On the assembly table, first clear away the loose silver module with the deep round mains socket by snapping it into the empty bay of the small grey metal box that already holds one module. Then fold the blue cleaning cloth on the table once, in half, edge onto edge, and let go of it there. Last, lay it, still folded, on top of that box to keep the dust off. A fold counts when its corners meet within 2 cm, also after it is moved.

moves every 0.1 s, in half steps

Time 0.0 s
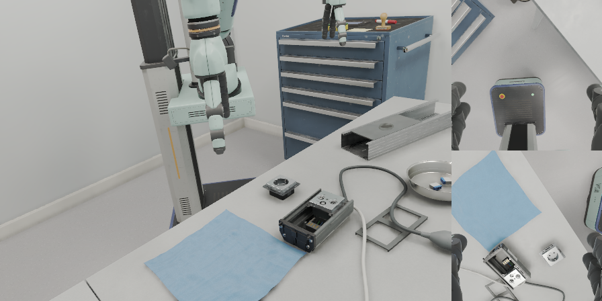C525 R488566420500600500498500600152t500408677i515590678m485590678e507478505 L597562601500600500502500400152t500592677i515409678m485409678e531469656

hold
R503502504500506500500t500504500i500497500m500497500
R507504507500516500500t500507500i500493500m500493500
R514508510500526500500t500510500i500490500m500490500
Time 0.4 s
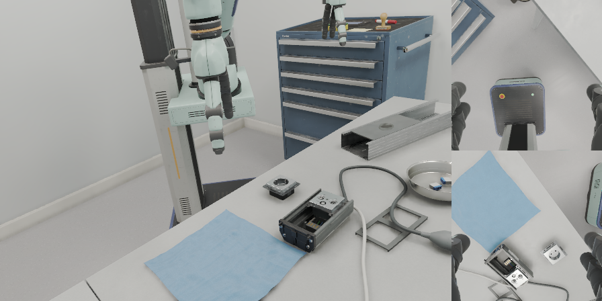C525 R489567421500600500506500600148t500414677i515585679m485585679e508478506 L597562601500600500502500400152t500592677i515409678m485409678e531469656

R516510512500532500500t500510500i500490500m500490500
R516512514500536500500t500509500i500490500m500490500
R518512515500538500500t500507500i500489500m500489500
R518514515500540500500t500506499i500490499m500490499e532506510
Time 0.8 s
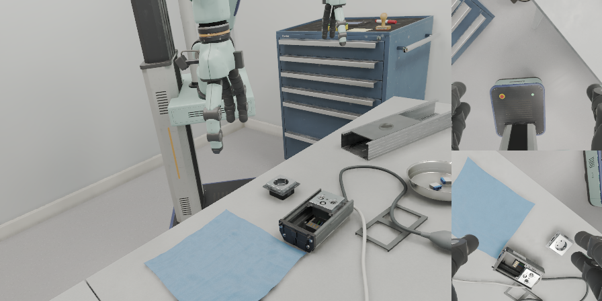C525 R493569423500600500528500596127t500424677i515573679m485573679e512478508 L597562601500600500502500400152t500592677i515409678m485409678e531469655

R518514515500540500500t500506499i500490499m500490499e549516505
R518514515500538500500t500506500i500490500m500490500e563526503
R518512515500538500500t500507500i500489500m500489500e569534502
R518512514500538500500t500508500i500488500m500488500e571542500
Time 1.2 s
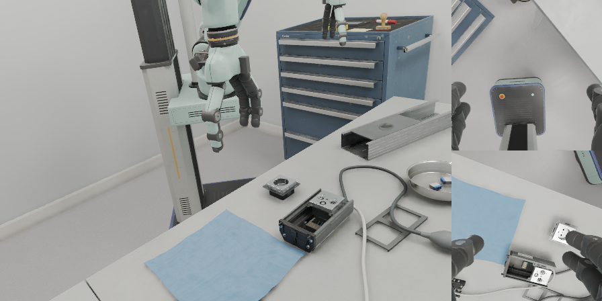C525 R497572427500600500558500582104t500432677i515559678m485559678e524482509 L597562601500600500502500400152t500592677i515409678m485409678e531469655

R518512514500538500500t500509500i500488500m500488500e573550499
R518514515502538500500t500509500i500488500m500488500e572558497
R518514515502538500500t500509500i500489500m500489500e570564496
R518514514500538500500t500509500i500495500m500495500e566566496
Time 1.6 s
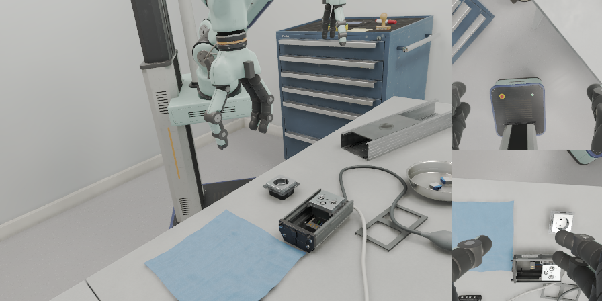C525 R501575430500600500578500563079t500443677i515545678m485545678e539494509 L597562601500600500502500400152t500592677i515409678m485409678e531469656

R518512514500538500500t500509500i500495500m500495500e560568497
R518512515500538500500t500509500e558580494
R516514516502538500500t500499500i500499500m500499500e555596490
R518516515502538500500t500508499i500492499m500492499e549604487
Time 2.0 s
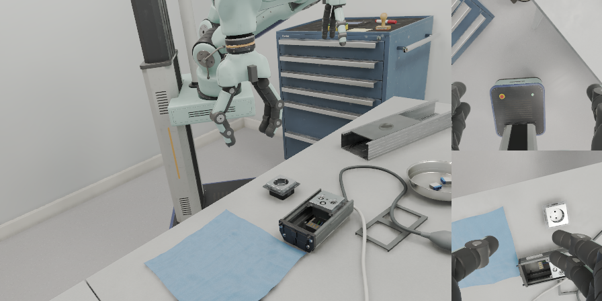C525 R504578433500600500592500538070t500450677i515543678m485543678e552511508 L597562601500600500502500400152t500592677i515409678m485409678e531469656

R518514514500538498500t500502500i500499500m500499500e540606486
R518512514500538498500t500505500e530602485
R516514514502540500500t500503500e520600485
R516514514502540500500e512592486
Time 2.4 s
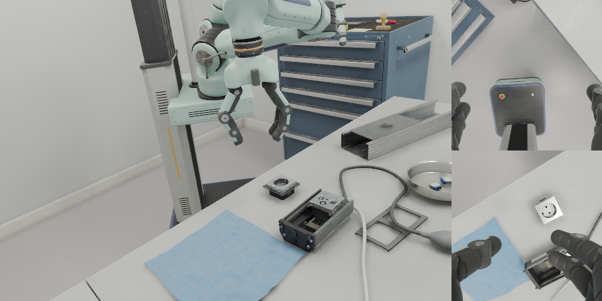C525 R508580436500600499599500515063t500455676i515541678m485541678e559533505 L597562601500600500502500400152t500592677i515409678m485409678e531469656

R516514516502538498500i500501500m500501500e509580493
R516514516500538498500e503570492
R516514514502538500500e501570494
R516514512502538500500e499562496
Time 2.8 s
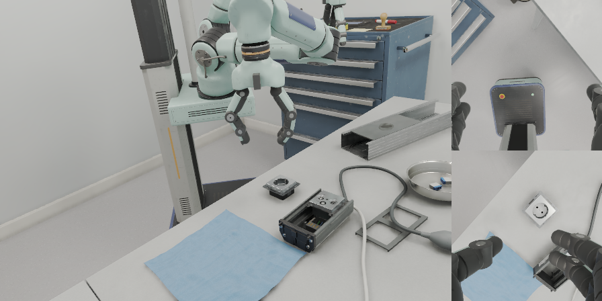C525 R512583439499600500599501483062t500457676i515542678m485542678e560550504 L597561601500600500502500400152t500592677i515409678m485409678e531469655

R514516512500538498500e500550500
R510512511500530498500e498532498
R505504505502516498500
hold
